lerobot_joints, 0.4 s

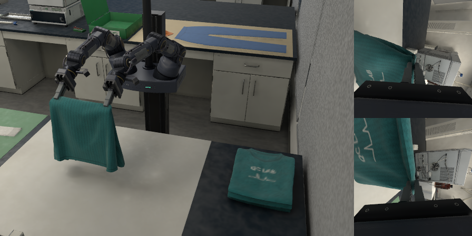R joints -22 67 -39 30 8 28 -81, 862 -117 374, 88 -1 -47, 47 0 88, 7. L joints -14 65 -8 29 -31 30 111, 864 118 374, 88 -1 -47, 47 -1 88, 6. Torso joints 572. Base. Camera 2052 734 1128, -82 -21 -53, -25 97 0
{"right_j1.pos": -22.0, "right_j2.pos": 67.4, "right_j3.pos": -39.3, "right_j4.pos": 29.9, "right_j5.pos": 8.0, "right_j6.pos": 28.0, "right_j7.pos": -81.0, "right_grip.pos": 6, "left_j1.pos": -14.3, "left_j2.pos": 65.1, "left_j3.pos": -8.0, "left_j4.pos": 28.6, "left_j5.pos": -31.5, "left_j6.pos": 30.2, "left_j7.pos": 111.4, "left_grip.pos": 5, "t1.pos": 572.1, "forward.pos": 0.0, "left.pos": 0.0, "turn_left.pos": 0.0}

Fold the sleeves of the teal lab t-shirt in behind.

{"right_j1.pos": -22.0, "right_j2.pos": 67.4, "right_j3.pos": -39.4, "right_j4.pos": 30.2, "right_j5.pos": 8.0, "right_j6.pos": 27.7, "right_j7.pos": -81.0, "right_grip.pos": 4, "left_j1.pos": -14.4, "left_j2.pos": 65.0, "left_j3.pos": -8.1, "left_j4.pos": 28.7, "left_j5.pos": -31.5, "left_j6.pos": 30.0, "left_j7.pos": 111.6, "left_grip.pos": 4, "t1.pos": 572.1, "forward.pos": -0.1, "left.pos": 0.0, "turn_left.pos": 0.0}
